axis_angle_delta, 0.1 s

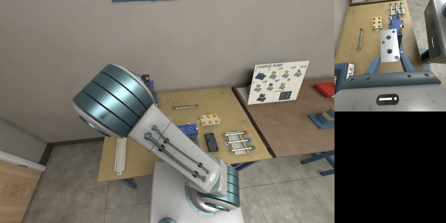R 351 251 237, 11 -69 -71, -99 -16 0, 57. Base. Camera -3 153 808, 59 2 -80, 3 -100 0

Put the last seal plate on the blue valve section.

position: 2.7 -4.6 1.6; rotation: -0.94 -0.34 -0.08 0.4; gripper: 4.7
base: 0.0 0.0 0.0
